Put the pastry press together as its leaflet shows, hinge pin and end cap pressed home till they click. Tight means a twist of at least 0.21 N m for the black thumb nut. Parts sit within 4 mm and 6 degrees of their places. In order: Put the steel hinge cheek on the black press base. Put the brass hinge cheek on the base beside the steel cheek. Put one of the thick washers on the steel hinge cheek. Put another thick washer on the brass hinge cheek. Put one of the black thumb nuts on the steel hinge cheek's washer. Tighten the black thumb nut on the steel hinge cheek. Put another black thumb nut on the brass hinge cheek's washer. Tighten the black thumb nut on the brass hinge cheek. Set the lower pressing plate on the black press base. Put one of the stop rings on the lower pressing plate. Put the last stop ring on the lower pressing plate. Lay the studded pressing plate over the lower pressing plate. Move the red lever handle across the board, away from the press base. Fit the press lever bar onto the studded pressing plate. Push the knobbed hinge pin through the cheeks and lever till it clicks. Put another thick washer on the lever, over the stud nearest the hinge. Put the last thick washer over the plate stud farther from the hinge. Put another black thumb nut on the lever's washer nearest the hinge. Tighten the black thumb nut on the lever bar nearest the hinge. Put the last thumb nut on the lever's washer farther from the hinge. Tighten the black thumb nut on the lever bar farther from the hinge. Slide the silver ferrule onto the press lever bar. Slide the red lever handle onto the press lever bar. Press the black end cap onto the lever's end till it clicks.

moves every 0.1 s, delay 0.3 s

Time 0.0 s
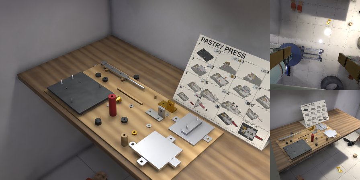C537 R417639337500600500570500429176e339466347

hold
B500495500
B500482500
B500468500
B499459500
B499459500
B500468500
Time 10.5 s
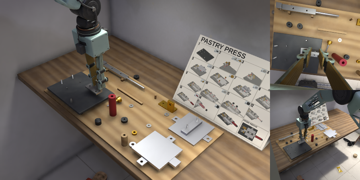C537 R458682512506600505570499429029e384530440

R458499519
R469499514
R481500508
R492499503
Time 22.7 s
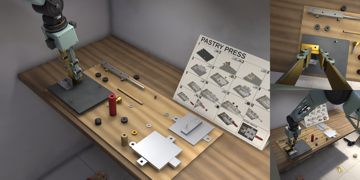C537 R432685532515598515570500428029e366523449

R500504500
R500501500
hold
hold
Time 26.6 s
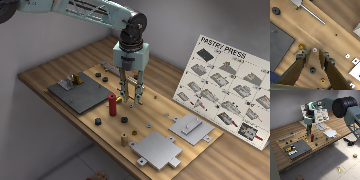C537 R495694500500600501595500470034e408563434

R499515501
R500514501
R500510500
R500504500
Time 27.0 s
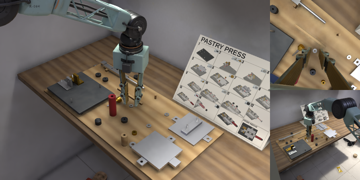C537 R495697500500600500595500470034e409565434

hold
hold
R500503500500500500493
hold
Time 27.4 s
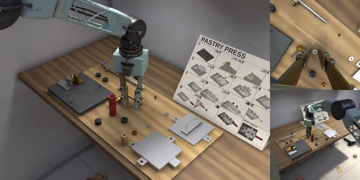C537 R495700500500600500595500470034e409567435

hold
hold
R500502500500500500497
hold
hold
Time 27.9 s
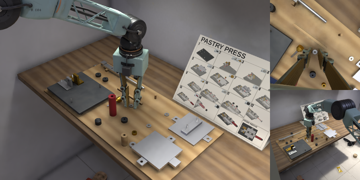C537 R495700500500600500595500470026e409567435

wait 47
R500502500500500500496
hold
hold
hold
R500502500500500500497
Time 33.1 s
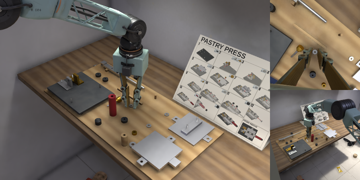C537 R495700500500600500595500470021e409567435

hold
R500502500500500500493
hold
hold
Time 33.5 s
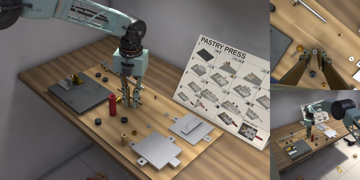C537 R495700500500600500595500470018e409567435

hold
R500493500
R500484500
R500476501
R498475501500499500500
R489471504500497500500
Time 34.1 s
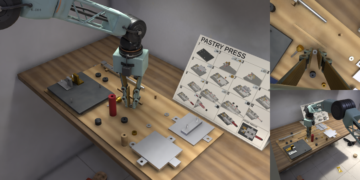C537 R495700500500600500595500470018e409566435

R479467509499494500500
R465474516499490500500
R453485520499486501500
R447493522499485501500
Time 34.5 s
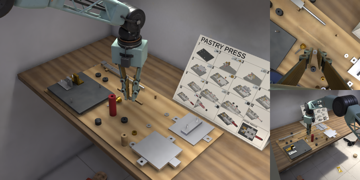C537 R493689500501600501596500472018e406558434

R445497524499484501500
R444500524499484502500
R444500524499484502500
R445499523500483502500
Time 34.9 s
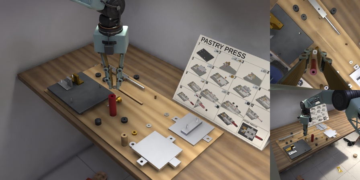C537 R475681508502600501600498491018e394543438

R445500524500483502500
R444500524500484502500
R445500524500484502500
R448499522500485501500
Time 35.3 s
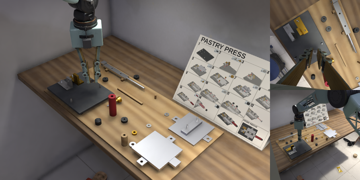C537 R450681519502600500599498516018e381533445

R453500520500486501500
R464506515500490502500
R478512510500494502500
R491518504501497502500
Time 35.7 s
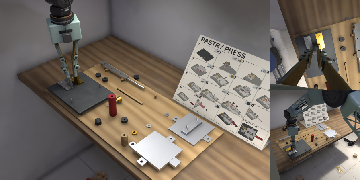C537 R427681529501600500592499539018e368527452

R498518501
R501511500
R500504500
hold
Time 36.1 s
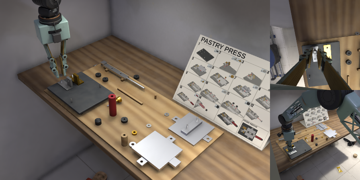C537 R415685534500600500587500549018e362529456

hold
R501501500
R501502500
R500503501
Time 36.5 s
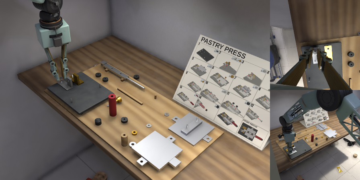C537 R415688533500600501587500549018e363530456

R500503501
R500503500
R500504500
R500505500
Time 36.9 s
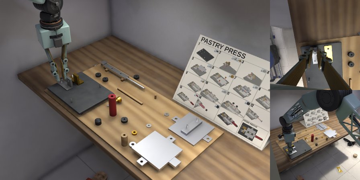C537 R416689533500600501587500549018e364531457

R500506500
R500506500
R500506500
R500505500
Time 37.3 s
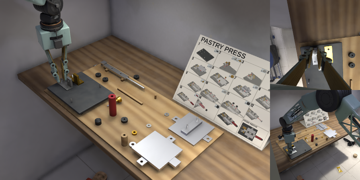C537 R416690534500600501587500549018e364532457

R500503500
hold
hold
hold
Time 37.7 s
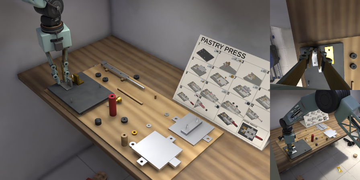C537 R416693534500600501587500549018e364533458

R500500500500500500510
hold
hold
hold
hold
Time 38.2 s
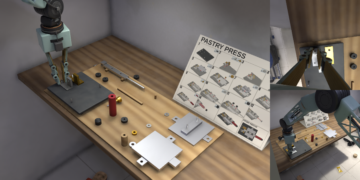C537 R416693534500600501587500549018e365533458

hold
hold
R500492500
R500483500500500500505
R500478499
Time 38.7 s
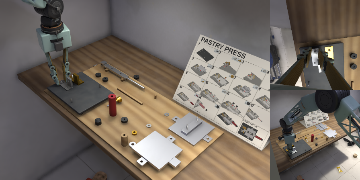C537 R416693534500600501587500549028e365533458

R501477499
R506472496499501500500
R513468492499502500500
R525472484500504500500
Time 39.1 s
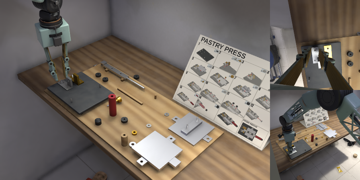C537 R416686533500600501587500549033e363529456

R536480476500506501500
R544490471499508501500
R547497469499508500500
R547500469500508500500
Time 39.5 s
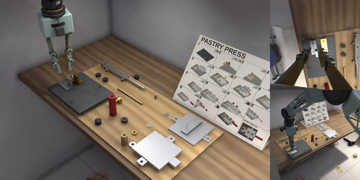C537 R423674528501600501589499545033e364523451

R548500468500508500500
R548501468499508499500
R548501468499508499500
R548500468499508499500
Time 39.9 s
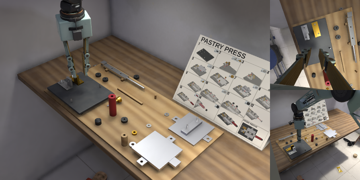C537 R444672515499600501594500534033e375523442

R548500468500508499500
R548501469500508498500
R548501468499508498500
R547500469499508499500
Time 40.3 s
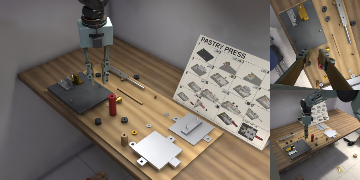C537 R465672501499600500598501522033e387528434

R547500469500508499500
R548503469500509498500
R547505469500508498500
R545512470499507498500
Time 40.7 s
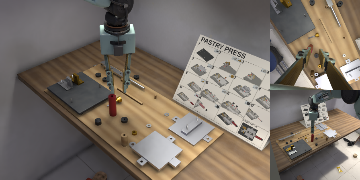C537 R483672489499600500599501512033e399535426

R541520473499507499500
R530528481500506499500
R520533488500504498500
R509533495
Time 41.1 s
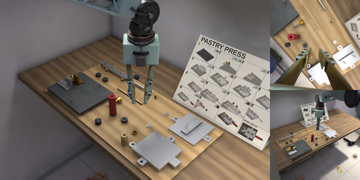C537 R503674475499600500600501499033e411545418

R503530499
R499521501
R499512501
R500505501
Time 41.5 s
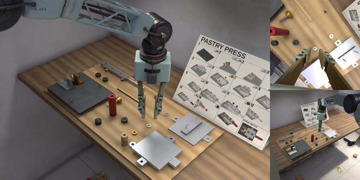C537 R513689469499600500600501493033e418558416

hold
R499500500
hold
R500501500
